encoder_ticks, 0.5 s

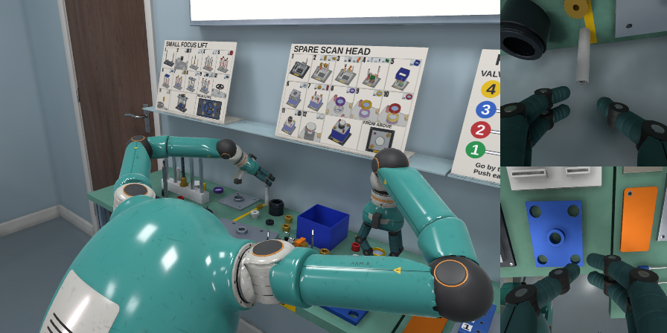R joints 126 116 -61 127 -59 105 -43, 354 -354 154, 1 0 -100, -1 -100 0, 7, tips 0 -13 146, 12 12 147, -12 12 147. L joints 121 84 -78 110 -114 52 141, 677 210 111, 72 -21 -66, 27 96 -1, 30, tips 0 24 146, 12 -23 147, -12 -23 147. Torso joints 278. Base. Camera -410 -595 651, 73 59 -34, 63 -77 0
3481,3363,1352,3492,1375,3241,1559,7,0,-13,146,12,12,147,-12,12,147,3429,3003,1157,3295,755,2635,3650,30,0,24,146,12,-23,147,-12,-23,147,278,0,0,2048

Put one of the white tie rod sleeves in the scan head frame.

3482,3362,1352,3492,1375,3241,1560,7,0,-13,146,12,11,147,-12,12,147,3445,2940,1144,3196,899,2730,3537,30,0,24,146,12,-23,147,-12,-23,147,278,0,0,2048
